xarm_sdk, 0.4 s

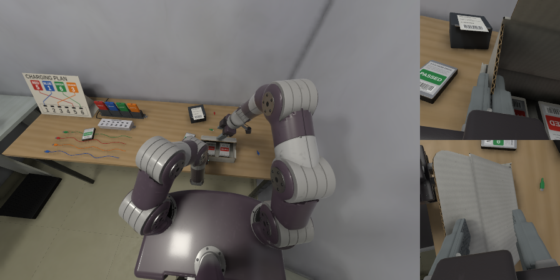R 475 -8 232, 16 43 -89, 99 -1 17, 53. L 464 96 105, 99 2 -17, 2 -100 1, 6. Base. Camera 13 6 862, 55 5 -84, 9 -100 0
right.set_servo_cartesian([475.4, -8.2, 232.4, 169.1, -25.0, 93.8])
right.set_gripper_position(477)
left.set_servo_cartesian([463.8, 95.9, 104.8, 176.4, -80.3, 4.8])
left.set_gripper_position(54)
base.move(0.0, 0.0, 0.0)

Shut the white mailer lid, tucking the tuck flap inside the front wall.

right.set_servo_cartesian([458.1, -8.3, 208.8, 169.5, -25.0, 93.7])
right.set_gripper_position(494)
left.set_servo_cartesian([464.3, 95.6, 104.5, 176.6, -80.3, 4.6])
left.set_gripper_position(0)
base.move(-0.1, 0.0, 0.0)
